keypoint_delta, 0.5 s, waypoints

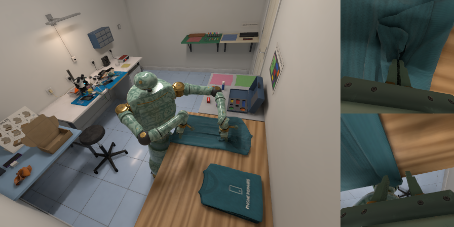R -47 940 786, -14 99 7, -36 1 -93, 40. L 309 1062 792, 19 98 -7, -36 0 -93, 4. Base. Camera 1884, -9 67 74, 99 14 0

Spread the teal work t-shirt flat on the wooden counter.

R500500500 L505478513499499496502500504 B500500500
